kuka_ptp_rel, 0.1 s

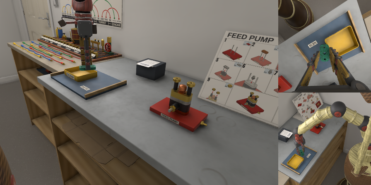R joints -43 23 28 86 0 43 51, 471 418 957, 0 0 -100, 13 99 0, 35. Torso joints 267. Camera 312 -327 1194, 45 77 -45, 88 -48 6

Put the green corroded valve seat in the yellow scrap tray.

PTP_REL {A1 -1.81, A2 1.62, A3 -0.62, A4 -1.97, A5 -0.22, A6 0.89, A7 -4.36}
GRIP(0.0)
